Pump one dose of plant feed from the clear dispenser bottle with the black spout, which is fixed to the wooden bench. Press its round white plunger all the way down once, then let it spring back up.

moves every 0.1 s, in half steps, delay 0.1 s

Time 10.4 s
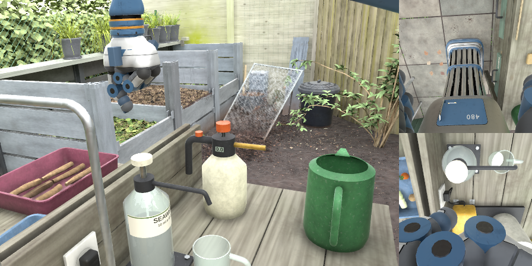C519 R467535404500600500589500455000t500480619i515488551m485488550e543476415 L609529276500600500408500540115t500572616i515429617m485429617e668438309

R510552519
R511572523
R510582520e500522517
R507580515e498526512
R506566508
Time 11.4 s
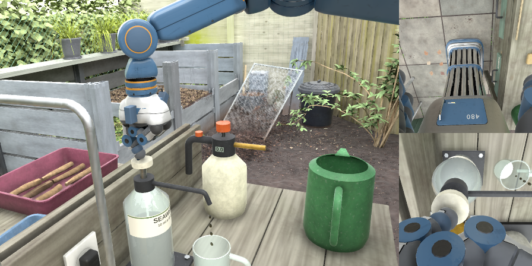C519 R469563409499600500589501455000t500480618i515488551m485488550e543487421 L609529276500600500408500540115t500572616i515429617m485429617e668438309

R502542501
R502542501
R504538499t500498501
R507534498t500496502
R507534498t500495502
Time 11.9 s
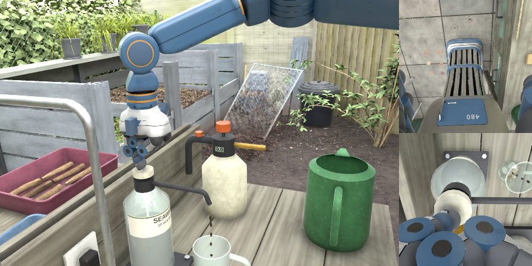C519 R469568409497600501589503455000t500483618i515488551m485488550e542491422 L609529275500600500408500540115t500572616i515429617m485429617e668438309

Rt500495502
hold
R507534498t500494503
Rt500493503
R507522498t500492503
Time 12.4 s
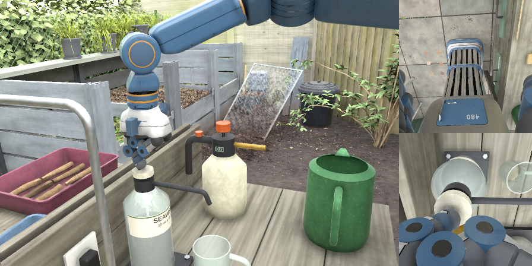C519 R469568409497600501589503455000t500483617i515488551m485488550e542491422 L610529275500600500408500540115t500572616i515429617m485429617e668438309

R507506498t500493503
R504490499t500494503
R502478501t500494503
R502470501t500494503
R502464501
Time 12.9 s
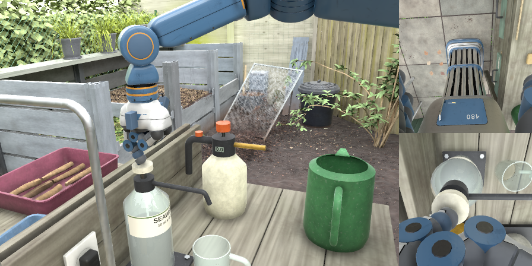C519 R469564409499600501589501455000t500481619i515488551m485488550e543489422 L609529275500600500408500540115t500572616i515429617m485429617e668438309

R502448501t500494502
R506428500t500499500
R522414497t500503499
R539414497t500504498e534426512
R546430495
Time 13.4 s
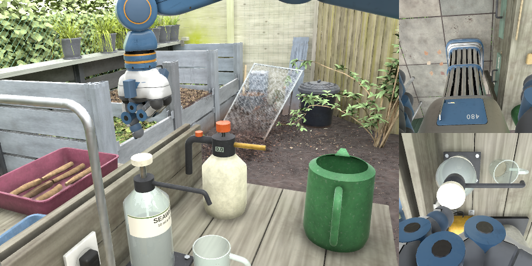C519 R472548409500600500589500455000t500476621i515488551m485488550e547479423 L608529276500600500408500540115t500572616i515429617m485429617e668438309

R546452495t500502499
R531476496
R511492500
hold
hold
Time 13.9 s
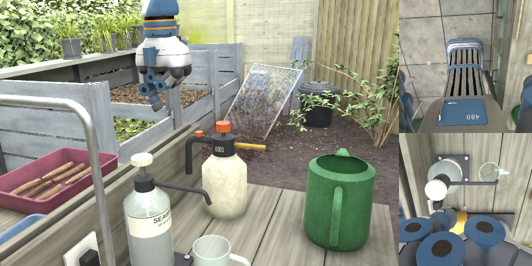C519 R481536408500600500589500455000t500479619i515488551m485488550e554466426 L609529276500600500408500540115t500572616i515429617m485429617e668437309

hold
Rt500499500i499510487m500511486
Rt500488503i500499502m500499502
Rt500472503i501500536m500500535
Rt500460500i501527564m500526564
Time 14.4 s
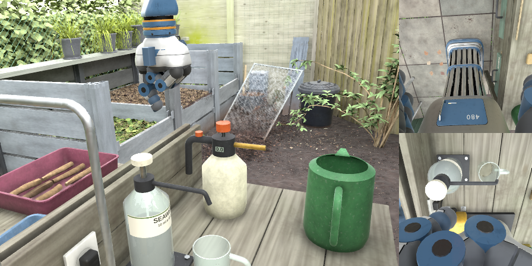C519 R481536408500600500589500455000t500478620i515488552m485488551e554466426 L609529276500600500408500540115t500572616i515429617m485429617e668437309

Rt500461496i500572565m500570566
Rt500471494i500582543m500580545
Rt500482494
Rm500539498
Ri500521494m500523494
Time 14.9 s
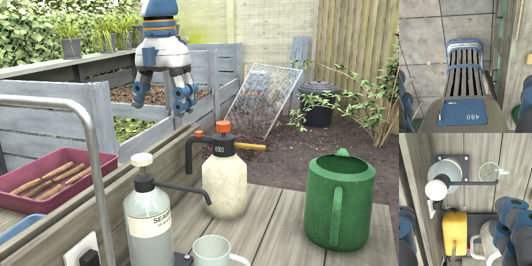C519 R481536408500600500589500455093t500433618i516549623m485547624e554466426 L609529276500600500408500540115t500572616i515429617m485429617e668437309

hold
hold
hold
hold
hold
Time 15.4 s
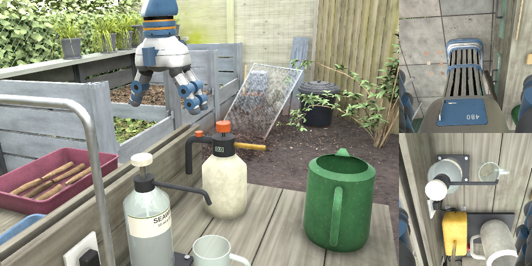C519 R481536408500600500589500455114t500428616i516569618m485569618e554466426 L609529276500600500408500540115t500572616i515429617m485429617e668437309

hold
hold
hold
hold
hold
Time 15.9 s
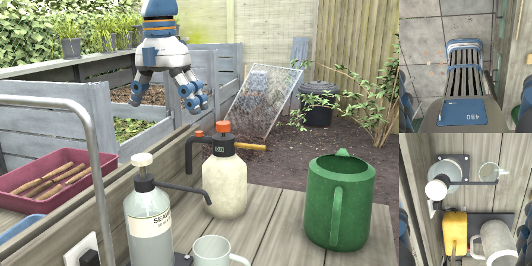C519 R481536408500600500589500455114t500428616i516570618m485570618e554466426 L609529276500600500408500540115t500572616i515429617m485429617e668437309

hold
hold
hold
hold
hold
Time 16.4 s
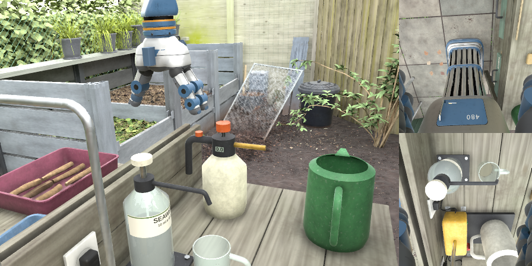C519 R481536408500600500589500455114t500428616i516570618m485570618e554466426 L609529276500600500408500540115t500572616i515429617m485429617e668437309

done
